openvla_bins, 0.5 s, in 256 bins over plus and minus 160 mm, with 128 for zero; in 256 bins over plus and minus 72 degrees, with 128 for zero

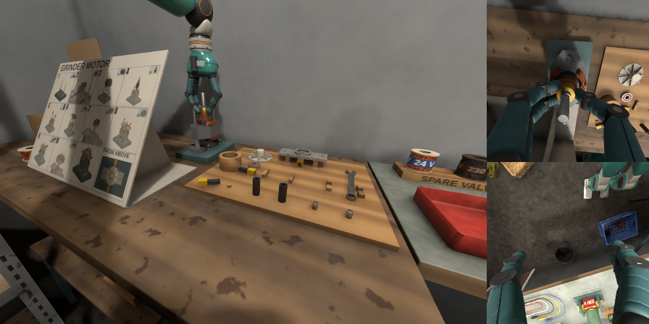R 393 78 -186, 0 92 39, -72 -27 64, 126, tips 0 -75 146, 12 74 147, -12 74 147. L -117 -162 521, -2 91 41, 92 18 -35, 17, tips 0 16 145, 12 -18 146, -12 -17 146. Base. Head 44 23. Camera 194, 0 -92 -39

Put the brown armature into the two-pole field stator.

128 128 128 128 128 128 255 128 128 128 128 128 128 128 128 128 128 137 132 128 128 128 4 128 128 128 128 128 128 128 128 128 128 128 128 128 128
